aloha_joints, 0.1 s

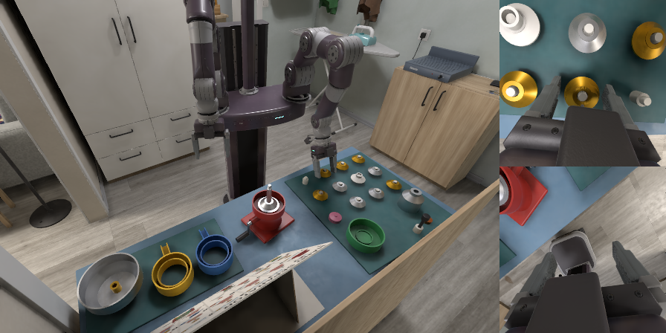R joints 12 -9 30 131 0 20 0, 310 -244 211, 14 -3 -99, -21 -98 0, 94. L joints 6 31 45 123 0 -42 0, 344 218 31, 41 5 -91, 10 -99 0, 70. Torso joints 697. Base. Camera 1025 -317 740, -74 21 -64, 29 96 -1
[0.097, 0.539, 0.779, 2.139, 0.008, -0.739, 0.000, 0.74, 0.217, -0.163, 0.525, 2.282, -0.002, 0.352, -0.006, 1.00, 0.697, 0.000, 0.000, 0.000]

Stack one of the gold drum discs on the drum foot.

[0.097, 0.542, 0.777, 2.135, 0.008, -0.736, 0.000, 0.56, 0.217, -0.163, 0.525, 2.282, -0.002, 0.352, -0.006, 1.00, 0.697, 0.000, 0.000, 0.000]
